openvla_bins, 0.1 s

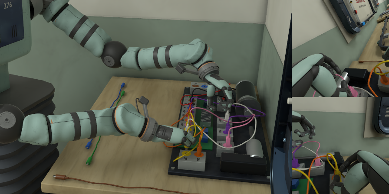R 117 126 1134, 56 40 73, 76 9 -64, 3, tips 17 27 91, 15 47 92, 5 38 52. L 209 43 1171, -2 100 -2, -65 0 76, 11, tips 14 -22 90, 14 -56 92, 6 -36 62. Base. Camera 1484, 1 -92 -40

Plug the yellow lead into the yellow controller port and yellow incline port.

128 129 128 132 128 128 0 128 128 128 128 128 128 128 128 128 128 128 128 128 128 128 37 128 128 128 128 128 128 128 128 128 128 128 128
